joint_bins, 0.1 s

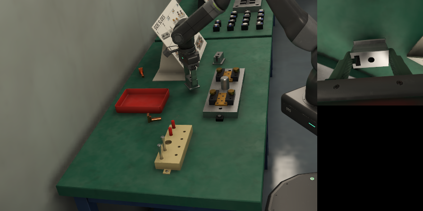R joints 41 46 81 0 53 143, 419 -399 58, -1 0 -100, -7 -100 0, 64. Torso joints 472. Base. Camera 1015 976 830, -26 -82 -51, -91 38 -15

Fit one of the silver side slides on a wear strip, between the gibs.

130 121 129 128 135 131 125 128 128 128 128
